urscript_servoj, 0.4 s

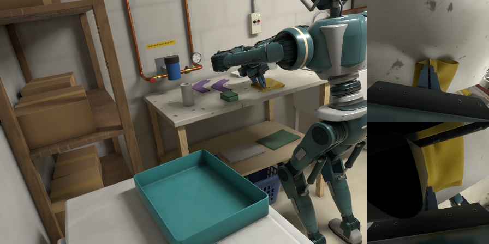R joints 90 -23 -99 63 95 -102 91, 366 133 914, -3 -34 -94, -9 -94 34, 3. L joints 80 45 -86 99 99 -71 -134, 469 118 913, -3 -40 -91, -8 -91 40, 3. Torso joints 377. Base. Camera -939 1079 1390, 88 -30 -38, -37 -92 -14
servoj([1.5775, -0.3938, -1.7331, 1.1033, 1.6560, -1.7724, 1.5820]) # right
rq_move(249) # right
servoj([1.3963, 0.7785, -1.4931, 1.7205, 1.7216, -1.2310, -2.3390]) # left
rq_move(248) # left
set_torso([0.377])
set_base([0.000, 0.000, 0.0000])

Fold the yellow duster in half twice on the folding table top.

servoj([1.5708, -0.3942, -1.7268, 1.0959, 1.6516, -1.7560, 1.5748]) # right
rq_move(187) # right
servoj([1.3917, 0.7824, -1.4934, 1.7159, 1.7188, -1.2271, -2.3404]) # left
rq_move(186) # left
